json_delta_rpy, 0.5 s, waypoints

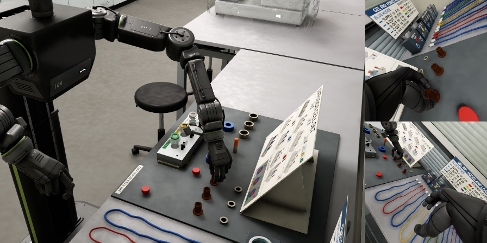R 362 -371 1026, 0 0 -100, 97 26 0, 42, tips 13 12 105, 20 66 105, 5 67 105, -8 33 55, -18 33 50. L 610 43 840, 0 0 -100, -70 71 0, 22, tips 12 -21 104, 20 -56 105, 5 -55 105, -8 -33 56, -18 -33 50. Base. Camera 858 -802 1602, -33 77 -54, 91 41 3

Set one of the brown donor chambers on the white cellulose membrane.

{"right": {"position": {"x": 0.1, "y": 0.2, "z": 0.0}, "thumb": {"thumb_x": 0.1, "thumb_y": 0.6, "thumb_z": 0.0}, "index": {"index_x": 0.0, "index_y": -0.2, "index_z": 0.0}, "middle": {"middle_x": 0.0, "middle_y": 0.3, "middle_z": 0.0}, "ring": {"ring_x": -0.1, "ring_y": 0.1, "ring_z": -0.9}, "little": {"little_x": 0.2, "little_y": 0.0, "little_z": 0.2}}, "left": {"position": {"x": 0.2, "y": 0.2, "z": -0.2}, "rotation": {"roll": -0.1, "pitch": 0.2, "yaw": 0.2}, "grip": 0.02, "thumb": {"thumb_x": 0.5, "thumb_y": -4.0, "thumb_z": -0.3}, "index": {"index_x": 0.0, "index_y": 6.3, "index_z": 0.0}, "middle": {"middle_x": 0.0, "middle_y": 5.4, "middle_z": -0.2}, "ring": {"ring_x": -0.1, "ring_y": -0.3, "ring_z": 0.0}, "little": {"little_x": 0.2, "little_y": 0.0, "little_z": 0.0}}, "base": {"forward": 0.1, "left": -0.1, "turn_left": 0.0}}
